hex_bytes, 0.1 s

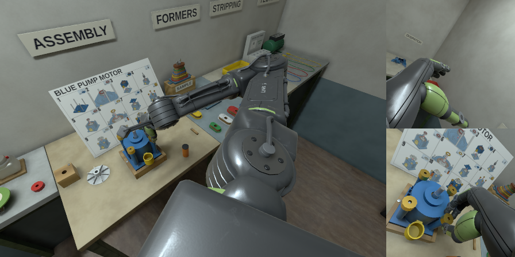R -150 458 409, -4 100 6, -54 -7 84, 15, tips 16 32 124, 24 63 126, 5 62 125, -10 43 56, -22 42 51. L -516 10 -209, -75 16 64, 66 29 70, 96, tips 15 12 123, 21 -106 124, 4 -106 125, -13 -107 122, -28 -104 102. Base. Head -65 45. Camera 1422, 0 71 70, 100 0 0

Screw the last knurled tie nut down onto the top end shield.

8047FB7FF7FC7C6AB1FF57FC7F280E7FD80180D8008008008008008008008008007FE7FD805800800800000800800800800800800800800800800800800800800800800800800800800
